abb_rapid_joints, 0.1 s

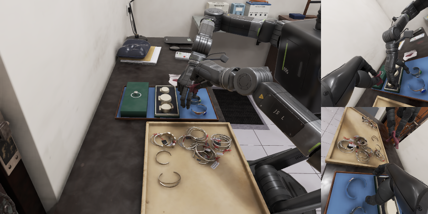R joints 103 37 -99 112 79 -48 20, 464 -22 65, -1 -1 -100, 50 87 -2, 70, tips 14 4 124, 24 89 126, 6 90 126, -10 41 62, -22 40 55. L joints 72 62 -56 129 73 -34 13, 464 85 197, 33 -47 -82, -47 67 -58, 0, tips 15 -38 125, 16 -54 126, 6 -45 63, -10 -43 56, -22 -42 51. Torso joints 185. Base. Camera 601 750 543, -2 -83 -55, -100 0 2
T_ROB_R: MoveAbsJ [102.8,36.5,-98.7,112.0,78.6,-48.5,20.4], vmax, fine, tool0;
T_ROB_R: g_MoveTo 70.1;
T_ROB_R: Set_thumb [14.1,4.2,124.3];
T_ROB_R: Set_index [23.9,88.8,125.7];
T_ROB_R: Set_middle [5.7,89.9,125.7];
T_ROB_R: Set_ring [-9.8,40.7,61.7];
T_ROB_R: Set_little [-21.7,39.8,55.5];
T_ROB_L: MoveAbsJ [72.1,62.4,-56.2,129.1,73.2,-33.6,13.3], vmax, fine, tool0;
T_ROB_L: g_MoveTo 0.0;
T_ROB_L: Set_thumb [15.4,-38.5,125.3];
T_ROB_L: Set_index [16.2,-53.7,126.2];
T_ROB_L: Set_middle [6.4,-44.8,62.8];
T_ROB_L: Set_ring [-10.1,-43.3,55.8];
T_ROB_L: Set_little [-21.8,-41.6,51.0];
Set_torso [184.8];
Set_base [0.0,0.0,0.0];

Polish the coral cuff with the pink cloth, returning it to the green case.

T_ROB_R: MoveAbsJ [101.1,34.4,-96.4,100.1,95.0,-48.2,-7.2], vmax, fine, tool0;
T_ROB_R: g_MoveTo 70.0;
T_ROB_R: Set_thumb [14.2,3.9,124.3];
T_ROB_R: Set_index [23.8,89.0,125.7];
T_ROB_R: Set_middle [5.7,89.6,125.7];
T_ROB_R: Set_ring [-9.8,40.7,63.7];
T_ROB_R: Set_little [-21.7,39.9,57.5];
T_ROB_L: MoveAbsJ [72.0,62.4,-56.3,129.0,73.2,-33.5,13.2], vmax, fine, tool0;
T_ROB_L: Set_thumb [16.8,-59.3,117.3];
T_ROB_L: Set_index [20.4,-32.6,117.4];
T_ROB_L: Set_middle [6.4,-44.8,62.7];
T_ROB_L: Set_ring [-10.3,-43.6,55.6];
T_ROB_L: Set_little [-21.4,-41.6,51.0];
Set_torso [185.7];
Set_base [-0.2,0.2,0.0];
